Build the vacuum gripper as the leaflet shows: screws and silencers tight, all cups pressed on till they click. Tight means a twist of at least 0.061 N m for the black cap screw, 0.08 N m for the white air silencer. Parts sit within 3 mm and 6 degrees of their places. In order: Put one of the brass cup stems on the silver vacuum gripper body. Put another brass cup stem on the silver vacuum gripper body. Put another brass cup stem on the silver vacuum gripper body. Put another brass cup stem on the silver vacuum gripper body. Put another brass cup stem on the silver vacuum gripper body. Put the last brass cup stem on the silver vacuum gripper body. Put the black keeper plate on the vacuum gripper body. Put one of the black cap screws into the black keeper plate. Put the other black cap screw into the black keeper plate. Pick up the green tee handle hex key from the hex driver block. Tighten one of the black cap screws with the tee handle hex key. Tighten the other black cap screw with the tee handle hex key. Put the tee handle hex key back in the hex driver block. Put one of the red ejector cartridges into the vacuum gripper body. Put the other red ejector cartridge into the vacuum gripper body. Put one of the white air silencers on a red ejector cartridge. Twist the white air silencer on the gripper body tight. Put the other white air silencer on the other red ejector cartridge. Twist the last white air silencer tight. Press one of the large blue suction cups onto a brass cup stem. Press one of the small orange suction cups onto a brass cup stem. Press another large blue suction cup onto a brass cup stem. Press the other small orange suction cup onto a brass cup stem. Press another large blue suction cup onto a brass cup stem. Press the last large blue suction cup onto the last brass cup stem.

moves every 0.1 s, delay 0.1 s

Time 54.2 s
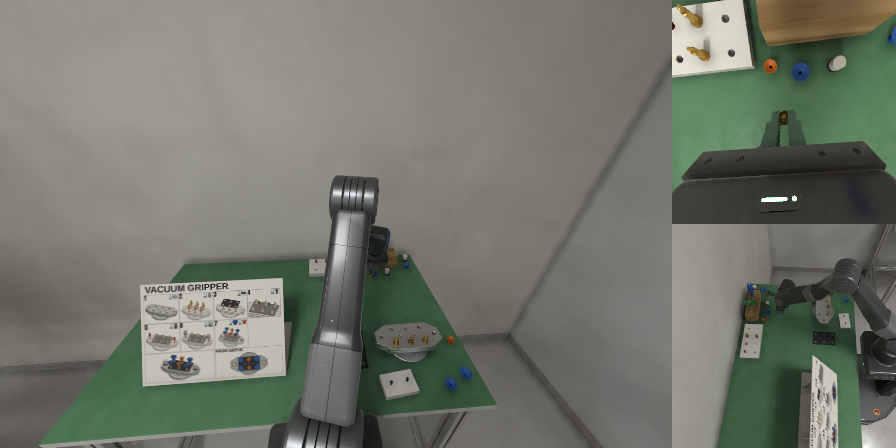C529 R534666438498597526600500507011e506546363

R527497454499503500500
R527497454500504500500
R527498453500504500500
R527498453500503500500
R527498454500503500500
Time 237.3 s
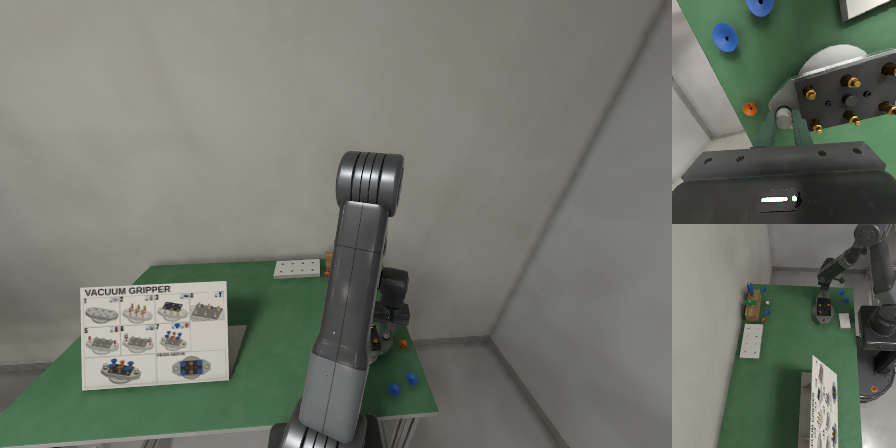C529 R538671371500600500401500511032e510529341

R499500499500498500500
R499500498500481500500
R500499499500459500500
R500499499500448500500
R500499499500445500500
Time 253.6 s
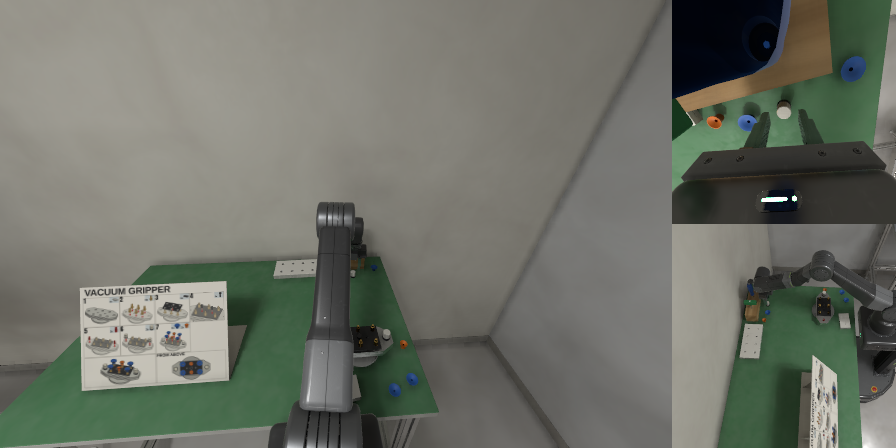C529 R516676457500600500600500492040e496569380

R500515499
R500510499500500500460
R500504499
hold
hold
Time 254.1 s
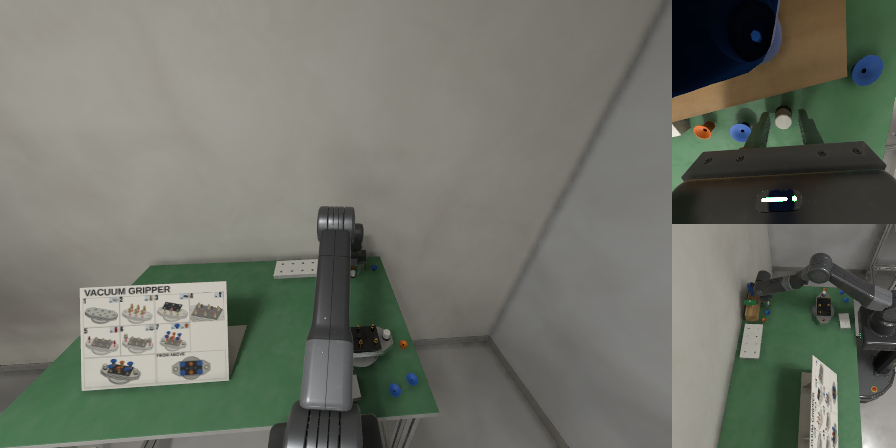C529 R516683457500600500600500492039e496573382

hold
R499499499
R499498499
R500493499
R499486497500497500500
R497481488500485500500
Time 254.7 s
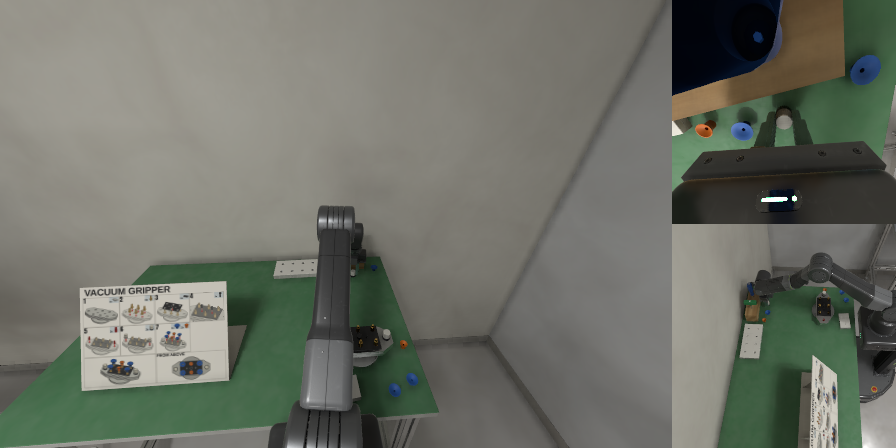C529 R516680457500600500600500494022e496571381

R493479476500471500500
R490480464500461500500
R488484454499454499500
R487487450499451499500
R487489450499451500500
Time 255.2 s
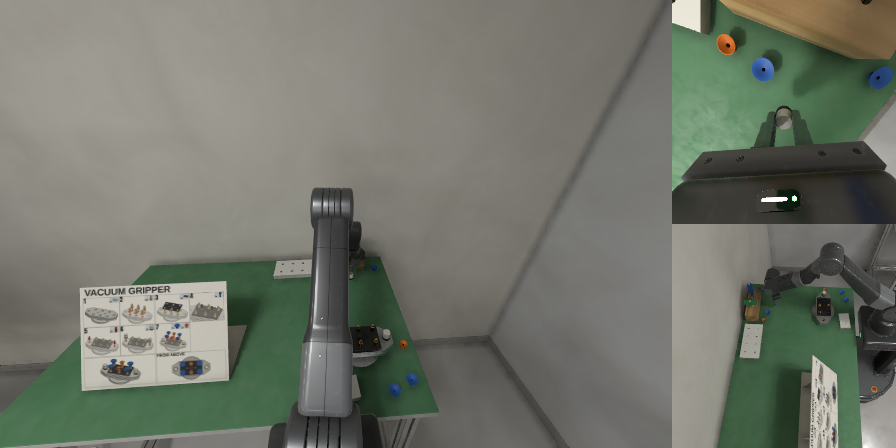C529 R511672440501600500584499555022e494556372

R487490450499451500500
R486491449500451500500
R486490449500451500500
R487490449499451500500
R487491450499451500500
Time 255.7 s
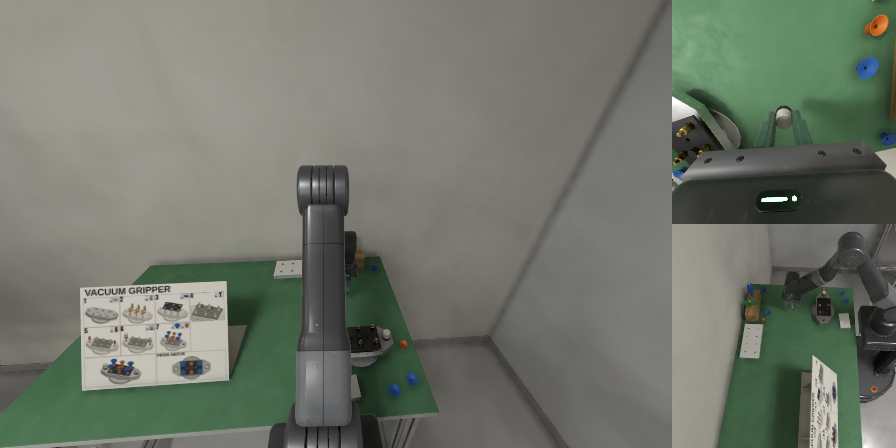C529 R504666413501600501507499600022e490538356

R487491450499451500500
R487490449499450500500
R487491449499450500500
R487493449500451500500
R487496450500452501500
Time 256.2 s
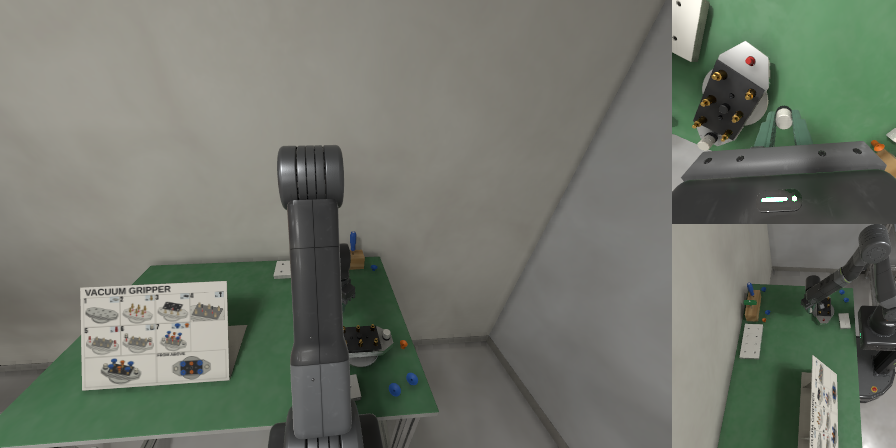C529 R498662386501600500424501565022e486526339

R488501455499456501500
R490506463499463500500
R494510477500475500500
R497510489500487500500
R499507496
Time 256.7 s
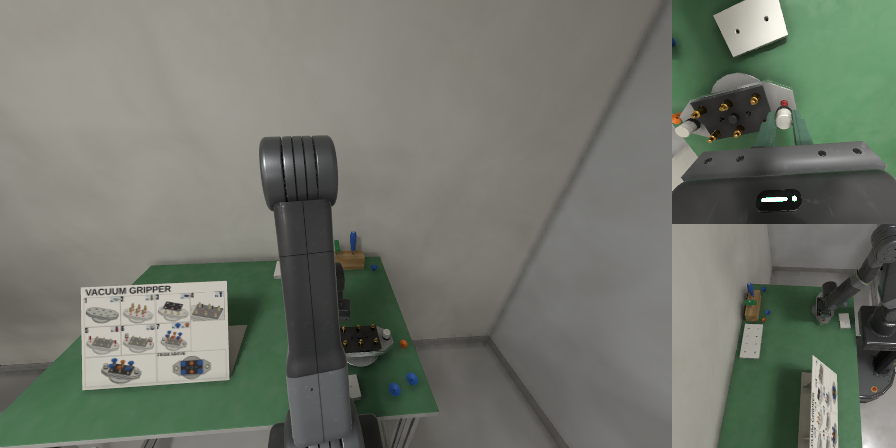C529 R493664368500600500400500505022e484522329

R500502499500499500500
hold
hold
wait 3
R501501500
hold
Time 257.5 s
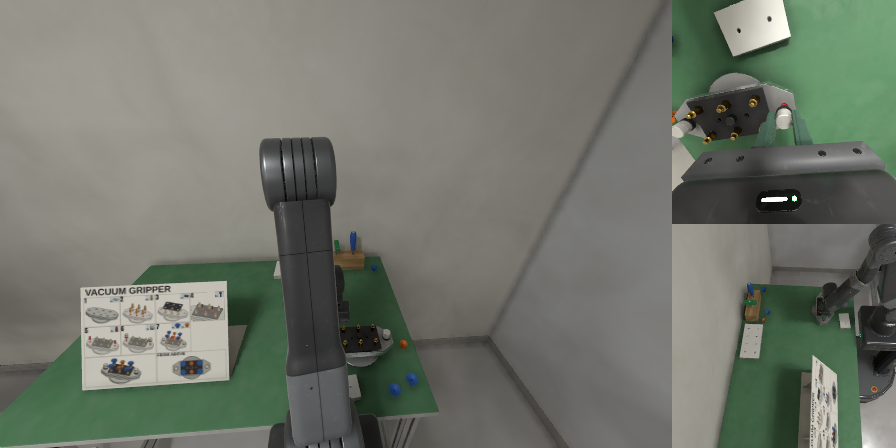C529 R493666367500600500400500502022e483522331

hold
hold
hold
R500501499
R499503500
R499505500
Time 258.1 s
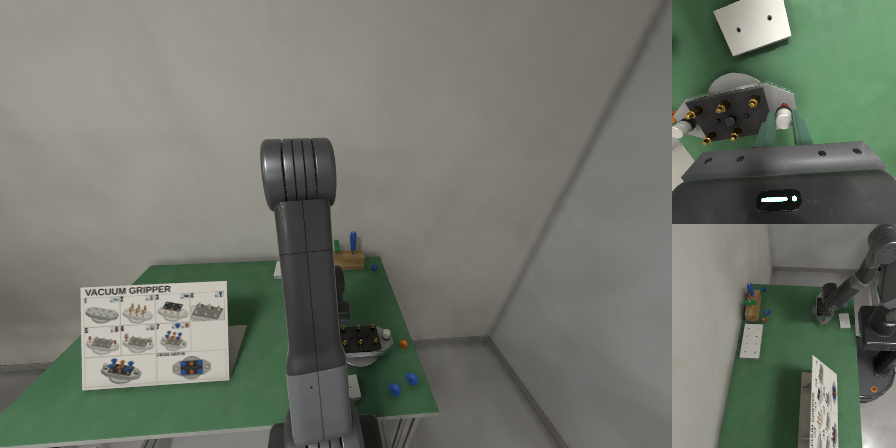C529 R493666367500600500400500502022e483523331

R500505499
R501504499
R500504499
R500504499
R500504499
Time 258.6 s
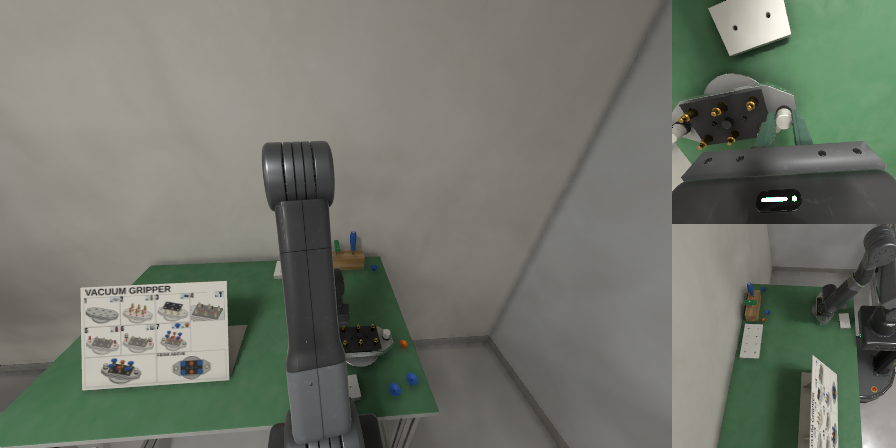C529 R493669367500600500400500502022e482524334

R500504500
R500504500
hold
hold
R500500499500523500506
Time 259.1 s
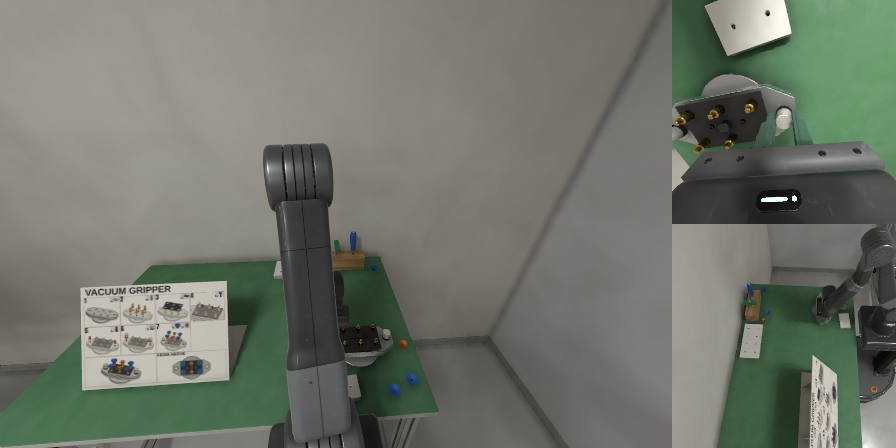C529 R493671367500600500400500502022e482525337

R500499499500546500500
R500499499500555500500
R500499499500555500500
R500499499500555500500
R500499499500556500500
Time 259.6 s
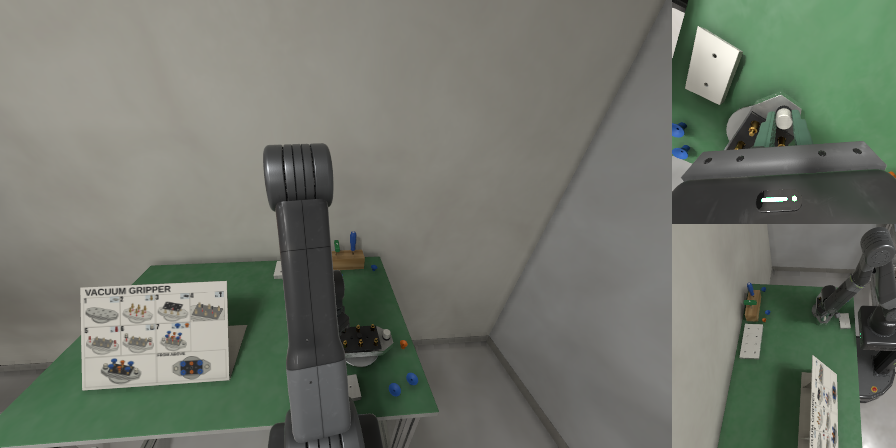C529 R493671367500600500436500577022e482525337

R500499499500556500500
R500499499500556500500
R500499499500555500500
R500499499500555500500
R500499499500556500500
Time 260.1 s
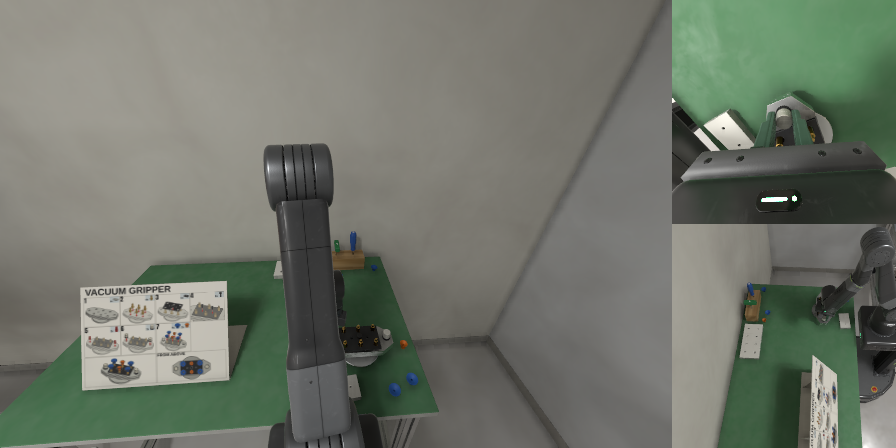C529 R493671367500600500534500594022e482526337

R500499499500556500500
R500499499500555500500
R500499499500555500500
R500499499500556500500
R500499499500556500500
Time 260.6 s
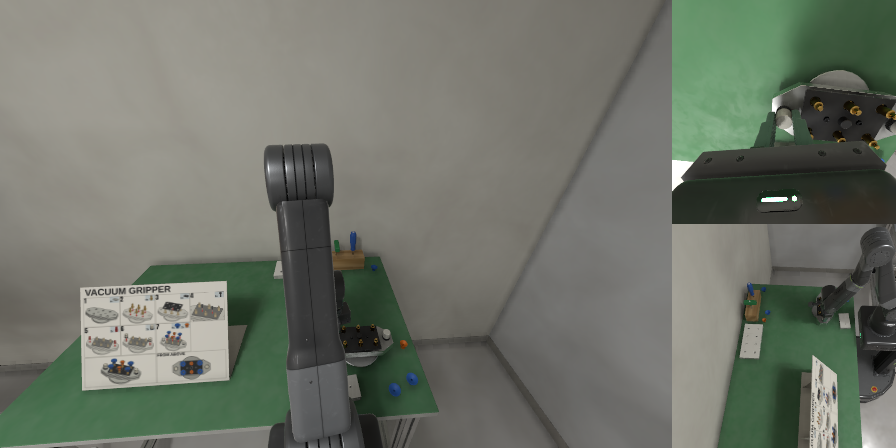C529 R493671367500600500598500517023e482526337

R500499499500555499500
R500499499500555500500
R500499499500556500500
R500499499500556500500
R500499499500555500500
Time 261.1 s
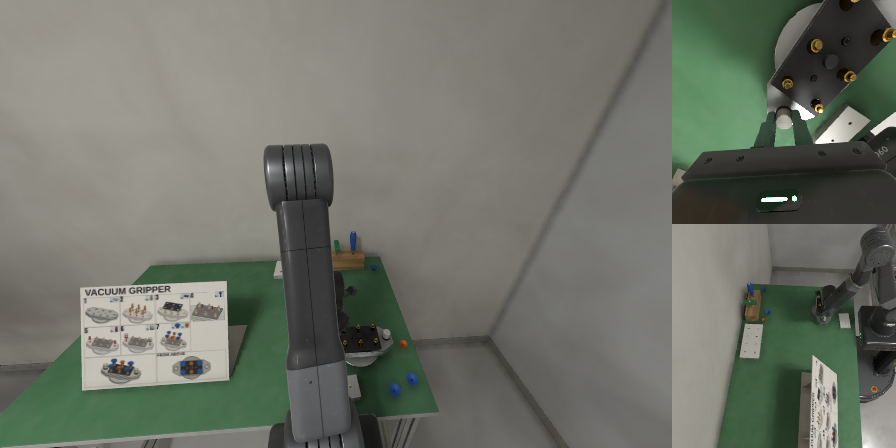C529 R493671367500600500564500424023e482526337

R500499499500555500500
R500499499500556500500
R500499499500556500500
R500499499500555500500
R500499499500555500500
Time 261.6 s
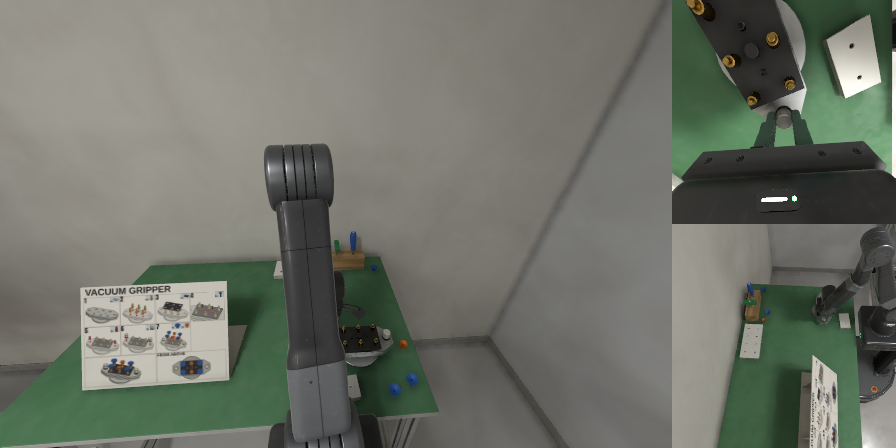C529 R493671367500600500467500406022e482526337

R500499499500556500500
R500499499500552500500
R500499499500532500500
R500499499500511500500
hold
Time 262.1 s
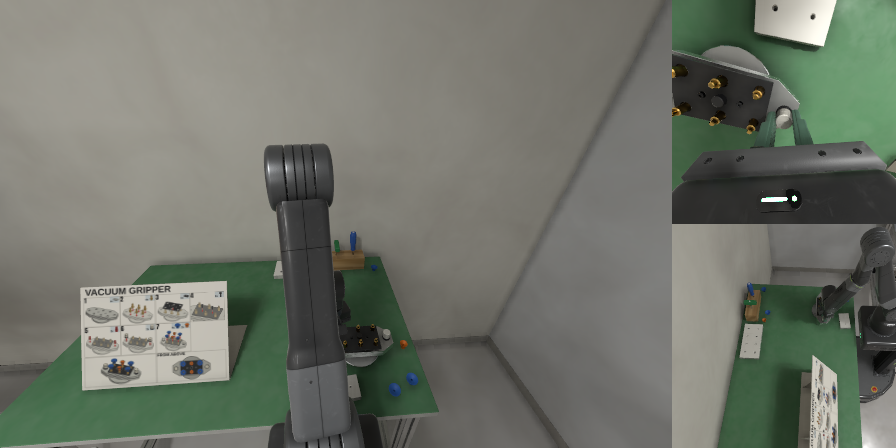C529 R493671367500600500409500459022e482526337

hold
R500499499500500500510
hold
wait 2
R500500499500496500500
R500500500500477500500
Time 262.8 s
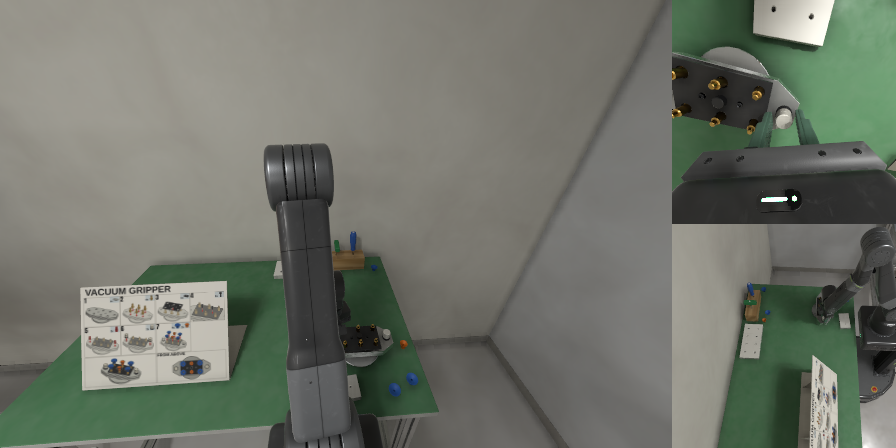C529 R493671367500600500409500459032e482525337

R500500500500456500500
R500499499500447500500
R500499499500445500500
R500500499500445500500
R500500499500445500500
